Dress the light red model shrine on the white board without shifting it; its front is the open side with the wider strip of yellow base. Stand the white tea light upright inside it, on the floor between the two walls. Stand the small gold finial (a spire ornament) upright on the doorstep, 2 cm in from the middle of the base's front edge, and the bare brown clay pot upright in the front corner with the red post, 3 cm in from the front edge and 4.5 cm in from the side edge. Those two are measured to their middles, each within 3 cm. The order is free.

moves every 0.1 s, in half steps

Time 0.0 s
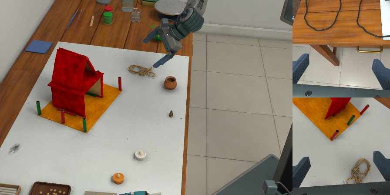C539 R513719591432573506466462586110e576649669 L565717387433573488508523597110e669704448

R503496499500500500475 L503498499
R510504503498502499500
R520516504496506495500
R540540510487516486500
R560560514477526476500
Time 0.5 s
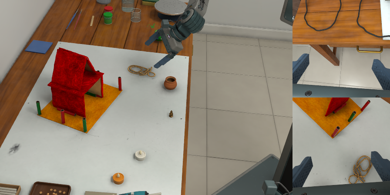C539 R515721591434575506468465588091e579651669 L565718387433573488508523597110e669704448

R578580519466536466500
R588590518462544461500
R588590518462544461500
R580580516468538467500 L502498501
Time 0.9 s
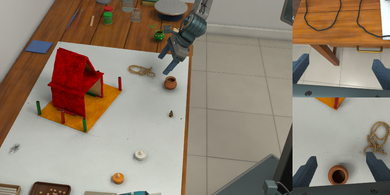C539 R528736594452588503485489598085e585653671 L565718387433573488508523597110e669704448

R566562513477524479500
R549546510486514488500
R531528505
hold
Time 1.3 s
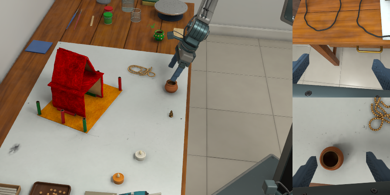C539 R537745596461592498496500600085e592656672 L565717387433573488508523597110e669704448

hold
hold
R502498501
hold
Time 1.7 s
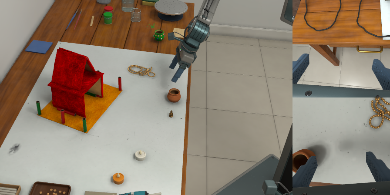C539 R538746596461592498496500600085e594657672 L565718387433573488508523597110e669704448

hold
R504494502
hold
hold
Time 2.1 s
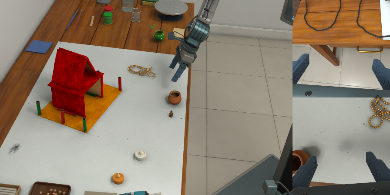C539 R538746596461592498496500600085e593656672 L565717387433573488508523597110e669704448

hold
R504496497
R507496483
R509496466
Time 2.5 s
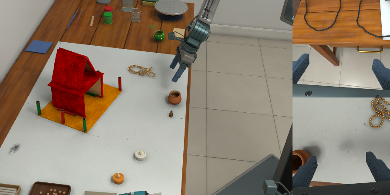C539 R538745595461592498496500600085e594657672 L565717387433573488508523597110e669704448

R512494439
R514492419502498501500
R516492411
R516494415
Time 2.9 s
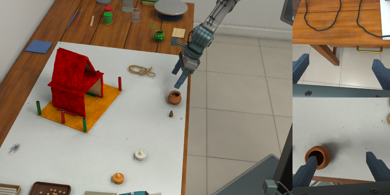C539 R540745583461592498495500600085e606675662 L565717387433573488508523597110e669704448

R513498430
R508504443
R503514456
R500526466
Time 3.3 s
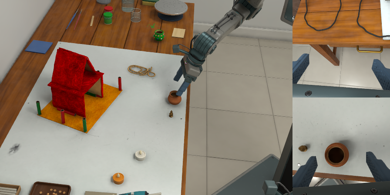C539 R541746573461592498495499600085e616690648 L565718387433573488508523597110e669704448

R498540478
R495548488
R493552496
R492548498
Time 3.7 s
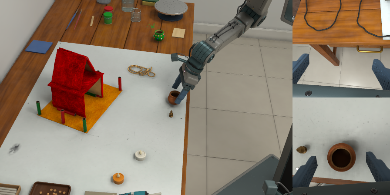C539 R540754571461592498495499600085e621696641 L565718387433573488508523597110e669704448

R494540499
R496530500
R499518502
hold
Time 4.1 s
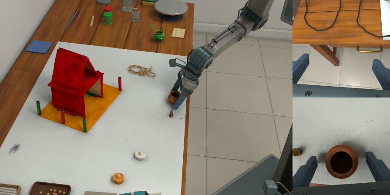C539 R539760571461592498495500600085e622698638 L565718387433573488508523597110e669704448

hold
hold
R502498501501500498467
hold
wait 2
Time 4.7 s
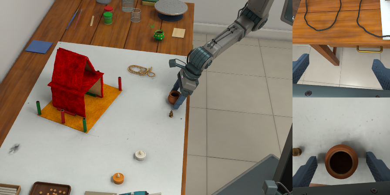C539 R539760571461592499495499600085e622698638 L565718387433573488508523597110e669704448

hold
hold
R500496500
R498486499
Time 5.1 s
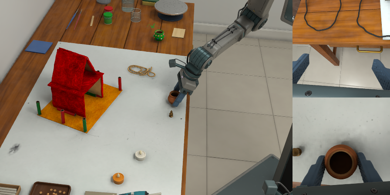C539 R539760571461592499495499600054e621698638 L565718387433573488508523597110e669704448

R494474499
R480468499499498502500
R462468498
R438470494500494500500
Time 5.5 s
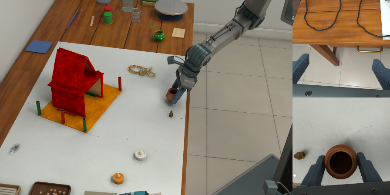C539 R536756571461592498494499600054e617697639 L565717387433573488508523597110e669704448

R416474491500490500500
R396480490500486500500
R385484490500486500500
R376484490500486500500
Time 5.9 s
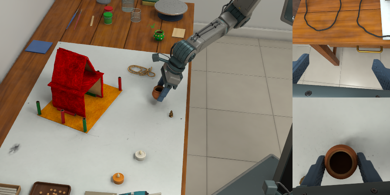C539 R520753569461592496488499599054e602696639 L565718387433573488508523597110e669704448

R376486490498486499500
R379488492498484499500
R384490497500484500500
R393492504499486502500
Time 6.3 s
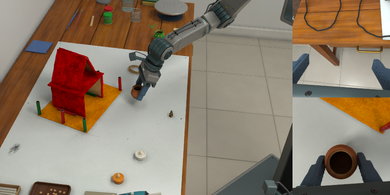C539 R500751568463592492479500598054e586695635 L565718387433573488508523597110e669704448

R403494512499488502500
R417500519499492502500
R429502523500494500500
R446504525
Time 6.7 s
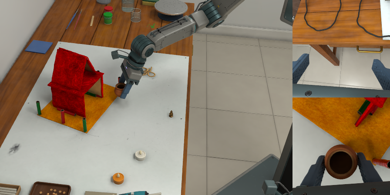C539 R484752570463592490473500596054e576693631 L565718387433573488508523597110e669704448

R461504522
R480502516
R491498509
hold
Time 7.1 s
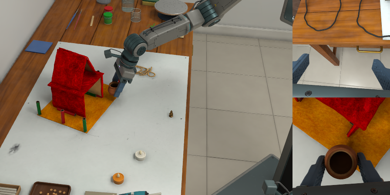C539 R479753573463592489473500596054e573692631 L565718387433573488508523597110e669704448

hold
hold
R496502512499500502500
R489508526
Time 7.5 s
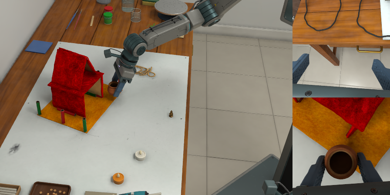C539 R478753574463592489473500596054e573691631 L565718387433573488508523597110e669704448

R484514534
R483516536501500503500
R487516529
R491516520
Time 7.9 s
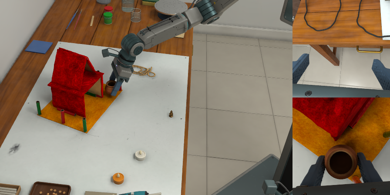C539 R475756580462592489473500596054e572690633 L565717387433573488508523597110e669704448

R496516512
R500514504
R502508501
hold
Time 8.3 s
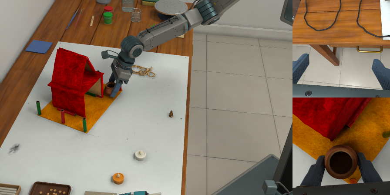C539 R475759581462592489473500596054e572690632 L565718387433573488508523597110e669704448

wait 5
R501496498
hold
hold
hold
R503496499500500500514
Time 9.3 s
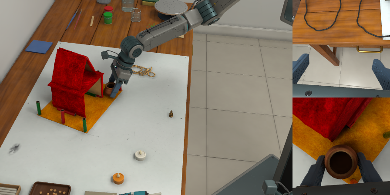C539 R475759580462592490473500596054e572691632 L565717387433573488508523597110e669704448

hold
hold
hold
hold
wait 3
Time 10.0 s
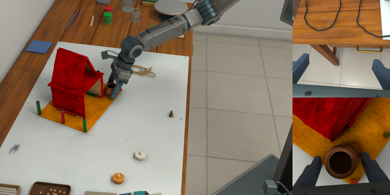C539 R475759580462592489473500596068e572691632 L565717387433573488508523597110e669704448

R504494502
R508480502501496503500
R516462504503490506500
R524442506506482510500
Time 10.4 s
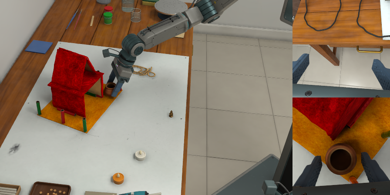C539 R476755581461591489470498595068e573689634 L565718387433573488508523597110e669704448

R530428507509476514500
R532426495509474516500
R534430475505476521500
R538438441500480530500
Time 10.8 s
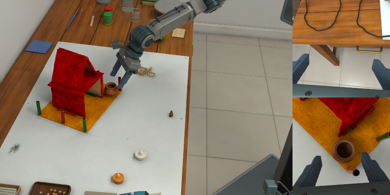C539 R481744579453587487457490590068e574683644 L565717387433573488508523597110e669704448

R543442412494484537500
R547448387486490543500
R548454376478498545500
R551462371473506542500
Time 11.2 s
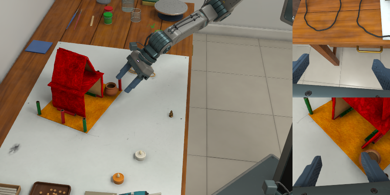C539 R488736561435573478456487589068e584690640 L565717387433573488508523597110e669704448

R549472370470514539500
R549478370469518533500
R549486370470520527500 L503498499
R549496370474522523500
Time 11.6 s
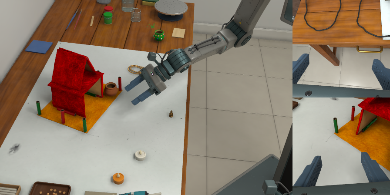C539 R496733539421555474467496594068e603707619 L565717387433573488508523597110e669704448

R548504372478522520500
R547516375484518517500
R545528379492514514500
R542540380500508509500
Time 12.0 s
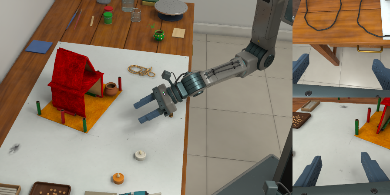C539 R503737519413545479477501597068e620714590 L566718386433573488508523597110e669704448

R540550383504504505500
R535554392504500497500
R531554403502498492500
R524546426499496488500
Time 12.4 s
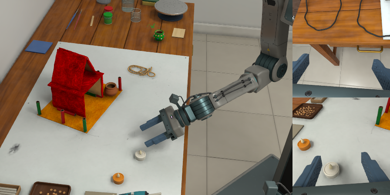C539 R509746500414547481478499598068e627713569 L566718386433573488508523597110e669704448

R518532449498496490500
R511518472
hold
hold
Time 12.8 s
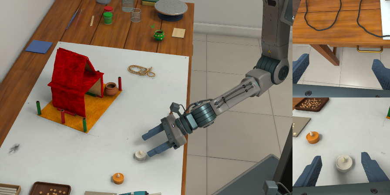C539 R511749495416550480476500597068e627712564 L566718386433573488508523597110e669704448

hold
hold
R501498503
hold
R500500504
R499500506
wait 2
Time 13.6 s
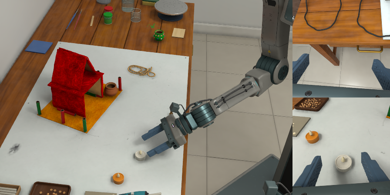C539 R511750495416550479476500597068e626713564 L566718386433573488508523597110e669704448

hold
R491512500500500500497
R481528497
R472540497
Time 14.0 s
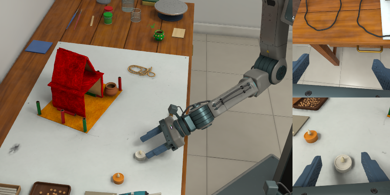C539 R509753495416550480476500597068e625713564 L566717386433573488508523597110e669704448

R471544496
R475538496
R481530497
R489516499
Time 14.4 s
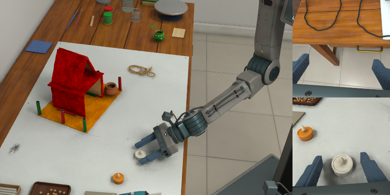C539 R504759494416550480476500597065e618713564 L565718386433573488508523597110e669704448

hold
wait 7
R500498500500500500469
hold
hold
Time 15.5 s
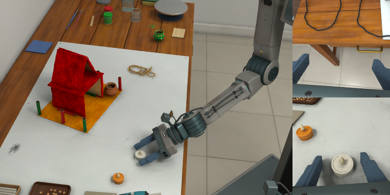C539 R504760494416550480476500597065e617713563 L566718386433573488508523597110e669704448

hold
R502496501
hold
hold
hold
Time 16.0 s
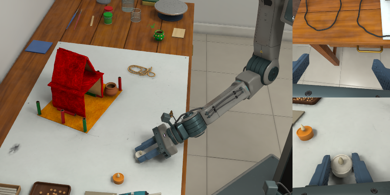C539 R504760494416550480476500597036e617713563 L566718386433573488508523597110e669704448

R501490503
R500478504
R492468514500502500500
R482464529500506500500
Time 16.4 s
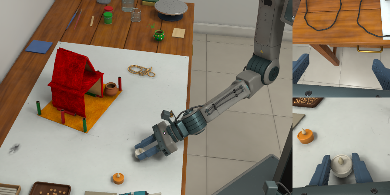C539 R503756495416550480477500597036e618713564 L566718386433573488508523597110e669704448

R466468555500514500500
R450474580500524500500
R439482601500532500500
R432486611500538500500
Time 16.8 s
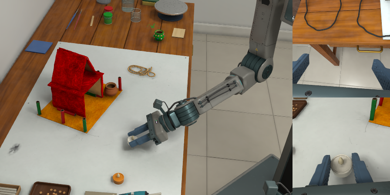C539 R495753508414550491490500599036e613714569 L566718386433573488508523597110e669704448

R430490617500540500500
R430490619500542500500
R429492621500544500500
R429494621500544500500
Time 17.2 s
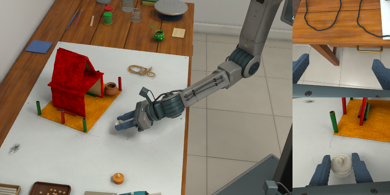C539 R483752527414550512514500599036e603714576 L565718386433573488508523597110e669704448

R429498621500544500500
R431502620500542500500
R435506613500538500500
R442508600500528500500
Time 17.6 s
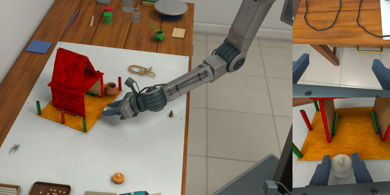C539 R472753547419550531536500593036e590712581 L565718387433573488508523597110e669704448

R452508581500518500500
R465506561
R479502539
R490500519
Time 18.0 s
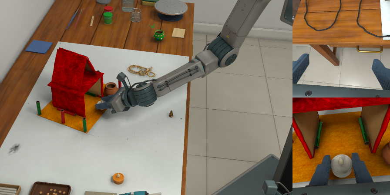C539 R466754556421551536541500591036e583710586 L565717387433573488508523597110e669704448

hold
hold
hold
R489502508
R474508515
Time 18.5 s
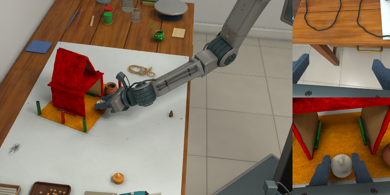C539 R465754557421551536541500591036e583709587 L565718387433573488508523597110e669704448

R456510522502500501500
R447512526
R442508528
R442504528
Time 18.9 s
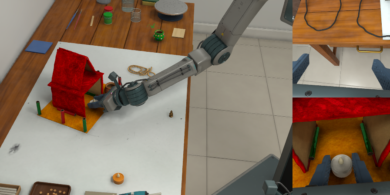C539 R457757561421550536541500591036e576707586 L565718387433573488508523597110e669704448

R451500524
R463502519
R477504513
R487508507
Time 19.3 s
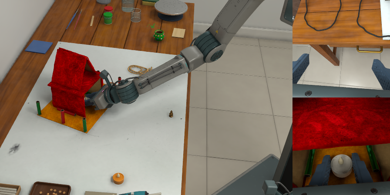C539 R449758564421550536541500591036e570704585 L565717387433573488508523597110e669704448

hold
R499502502
hold
hold
R502498501500498500520
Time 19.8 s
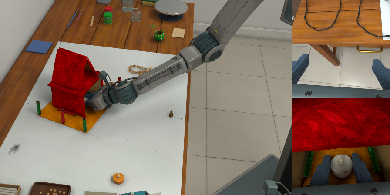C539 R449759565421550536541500591036e569704585 L565717387433573488508523597110e669704448

hold
hold
hold
hold
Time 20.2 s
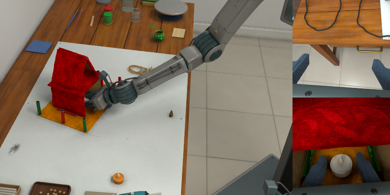C539 R449759565421550535541500591056e569704585 L565718387433573488508523597110e669704448

hold
R503494499
R515492492
R533488486
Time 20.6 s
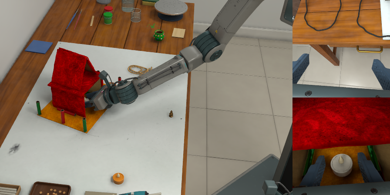C539 R450759564421550535541500591056e569704585 L565718387433573488508523597110e669704448

R556482476
R575476470
R596472461499496497500
R611472458500492491500
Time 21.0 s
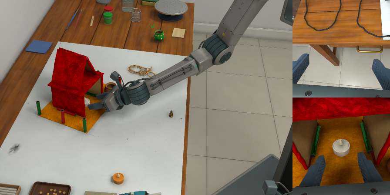C539 R462755558421551534540500592056e578708587 L565718387433573488508523597110e669704448

R622474459498482483500
R628476464497474476500
R632480473495468470500
R634484479495466468500
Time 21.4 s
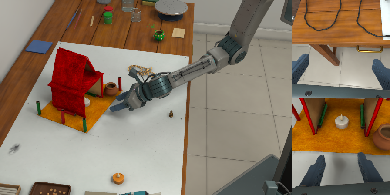C539 R483752553425562522526497597056e594712594 L565718387433573488508523597110e669704448

R636486484496466466500
R638488488496466466500
R639488491495466468500
R640490493495466468500
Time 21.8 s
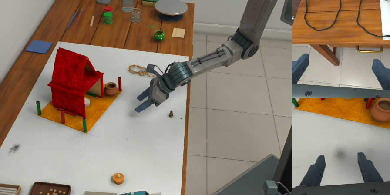C539 R506750550435576507506496600056e608712605 L565718387433573488508523597110e669704448

R640490498495466468500
R639492499496466469500
R628492503496472473500
R614492504497480480500
